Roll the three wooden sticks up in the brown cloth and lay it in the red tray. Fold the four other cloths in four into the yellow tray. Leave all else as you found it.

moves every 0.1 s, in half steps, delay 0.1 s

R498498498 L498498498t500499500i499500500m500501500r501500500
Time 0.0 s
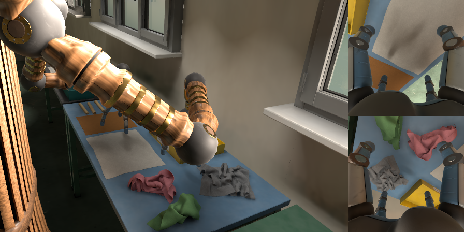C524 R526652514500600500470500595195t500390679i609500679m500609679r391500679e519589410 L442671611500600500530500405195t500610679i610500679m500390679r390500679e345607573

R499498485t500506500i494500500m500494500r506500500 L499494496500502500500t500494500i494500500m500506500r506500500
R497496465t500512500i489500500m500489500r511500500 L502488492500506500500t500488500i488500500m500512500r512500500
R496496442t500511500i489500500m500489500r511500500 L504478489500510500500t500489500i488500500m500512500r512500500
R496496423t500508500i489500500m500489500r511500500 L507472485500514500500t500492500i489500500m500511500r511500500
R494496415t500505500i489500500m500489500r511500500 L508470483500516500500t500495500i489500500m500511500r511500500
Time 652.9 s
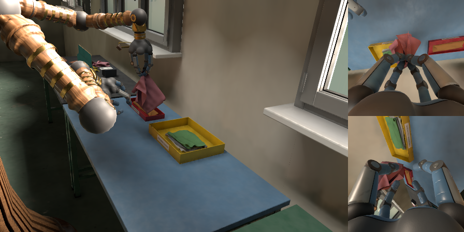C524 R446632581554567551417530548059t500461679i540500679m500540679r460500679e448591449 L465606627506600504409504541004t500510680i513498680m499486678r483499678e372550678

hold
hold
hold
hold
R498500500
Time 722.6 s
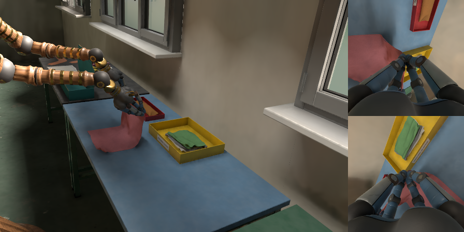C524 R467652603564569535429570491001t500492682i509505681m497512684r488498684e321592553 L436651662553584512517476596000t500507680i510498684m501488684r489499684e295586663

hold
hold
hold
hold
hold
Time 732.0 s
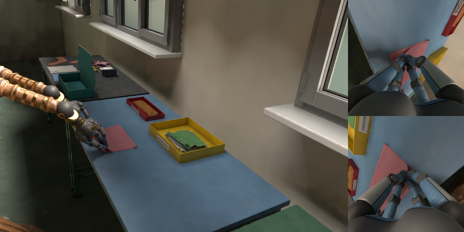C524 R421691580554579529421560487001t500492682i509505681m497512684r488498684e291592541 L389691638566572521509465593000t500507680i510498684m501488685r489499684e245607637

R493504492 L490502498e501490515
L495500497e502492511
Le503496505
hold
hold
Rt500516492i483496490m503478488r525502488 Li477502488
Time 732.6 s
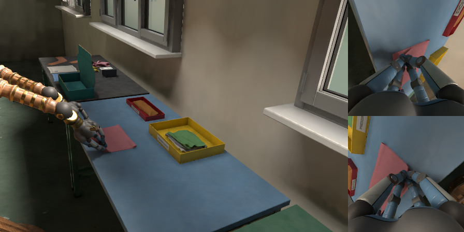C524 R420692579554579529421559487001t500492682i509505681m497512684r488498684e290591541 L387692638566572521509465593000t500507680i510498684m501488685r489499684e245605639

Rt500506496i493496494m503488492r514502493 Lt500498497i487502494m499515493r514501493
Rt500488498i513496499m503508497r493502497 Lt500516501i509502498m499493497r492501497
Rt500474497i525496499m503520498r479502497 Lt500523500i522501498m499479497r479501497
Rt500474497i526496499m503523496r475502496 Lt500526500i526500496m499475497r477499496
Ri518498500m501520498r476501499 Lt500517499i526500499m500474499r476499498
Rt500494499m500509498r490500498 Lt500507499i511500498m500489498r490500498
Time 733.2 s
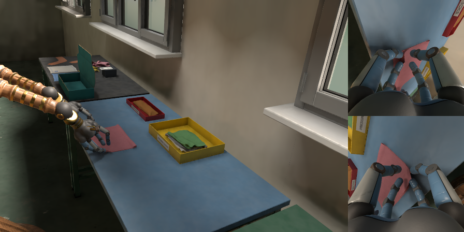C524 R420692579554579529421559487044t500467679i531501679m500530679r470500680e290592541 L387692638566572521508465593042t500532680i529500680m500470681r470500680e245605639

Rt500499500i502499500m500503500 Lm500497498
Rr501500499
Lm500501500r501500500
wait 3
Re504494509
Re508484520
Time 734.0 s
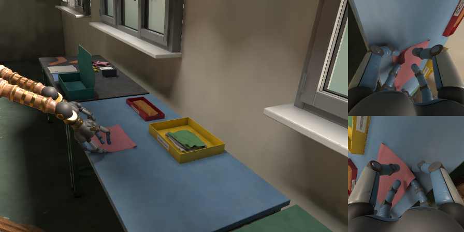C524 R420692579554579529421559487053t500464679i536500679m500536679r464500679e290591541 L387692638566572521509465593052t500536679i536500679m500464679r464500679e245605639

Re510476529
Re511476527
R498498498
R497496495 L498496498
L497494495
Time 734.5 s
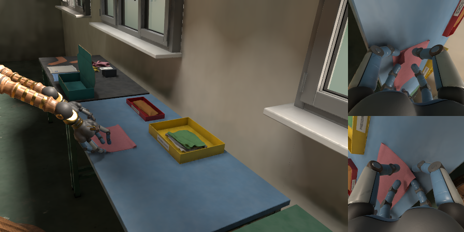C524 R420692579554579529421560487052t500464679i536500679m500536679r464500679e291587546 L387692638566572521509465593052t500536679i536500679m500464679r464500679e245605639

R497494495 L495494495
R495492495 L495494497
R493492496 L493492496
R493490496 L491490496e497488512
R491488494 L491488496e500484520
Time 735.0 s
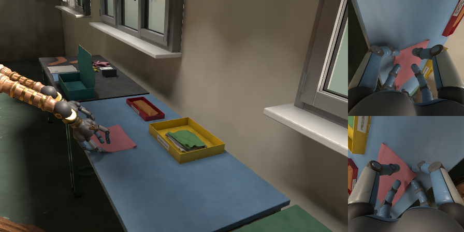C524 R419691578554579529421559487052t500464679i536500679m500536679r464500679e290586546 L386691637566572521509465593052t500536679i536500679m500464679r464500679e243604639

R491486492 L489486496e499482522
R490482492 L487484493e494482519
R488480491 L483480492e489484512
R484478488 L482478490e484486507
R482474488 L480474490e483480511
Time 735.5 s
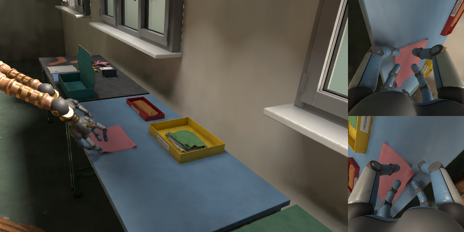C524 R416687577554579529421560487052t500464679i536500679m500536679r464500679e286584545 L383687636566572521509465593052t500536679i536500679m500464679r464500679e241600644

R480472488 L475474491e489470524
R480472488 L475474491e491466531
R482472488 L477474491e488472520
R484474488 L481476492e484482509
R488482491 L485482493e487488503
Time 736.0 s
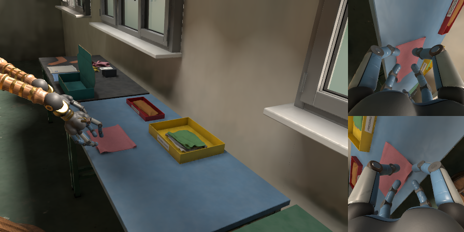C524 R411679574554579529421560487052t500464679i536500679m500536679r464500679e279579544 L376680634566572521508465593052t500536679i536500679m500464679r464500679e237593648

R493490494 Le493492503
hold
hold
L498498498
hold
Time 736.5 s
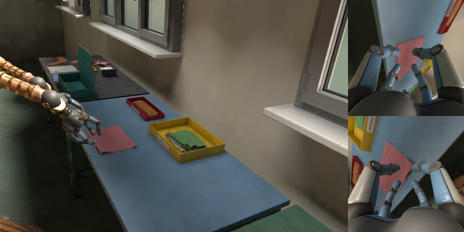C524 R410677573554579529421559487052t500464679i536500679m500536679r464500679e278577544 L374678634566572521509465593052t500536679i536500679m500464679r464500679e235592649

hold
hold
R500498500 L498498498
hold
hold
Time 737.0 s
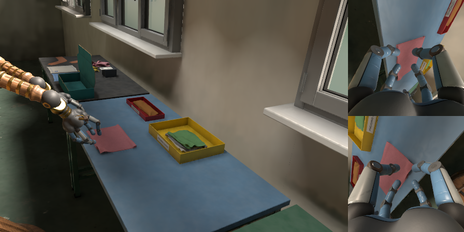C524 R410677574554579529421559487052t500464679i536500679m500536679r464500679e278577544 L374678634566572521509465593052t500536679i536500679m500464679r464500679e235591649

hold
hold
R499498496500498500500
R501498496
R505498497500496498500
R507498497498496498500
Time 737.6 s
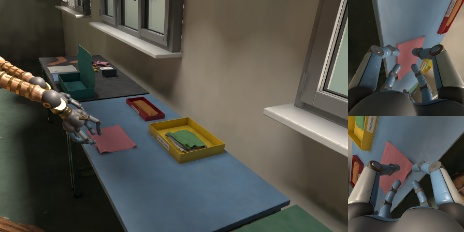C524 R410677574554579530421560486052t500464679i536500679m500536679r464500679e278578544 L374678634566572521509465593052t500536679i536500679m500464679r464500679e235591649

R509496496497494497500
R511494496497492495500e506508499
R513494497497492495500e507510497 L498498498
R515494497495490495500e508516493
R517494497495488495500e508520490
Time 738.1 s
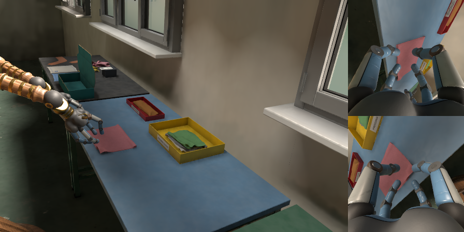C524 R413676573555578531424562478052t500464679i536500679m500536679r464500679e279581543 L374678634566572521509465593052t500536679i536500679m500464679r464500679e235591649

R519492498495488493500e509522488
R519492498493486492500e507524485
R519492498491484492500e510526484
R523488499492482490500e510528484
R523488499492482490500e512530482
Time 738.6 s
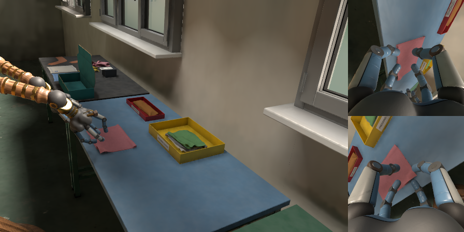C524 R419674574556576533433565464052t500464679i536500679m500536679r464500679e281587539 L374678634566572521509465593052t500536679i536500679m500464679r464500679e235591649

R523488499492480490500e513532478
R524486501490478488500
R524486501490478488500
R524486501488478487500
R524484501486476487500e522534476
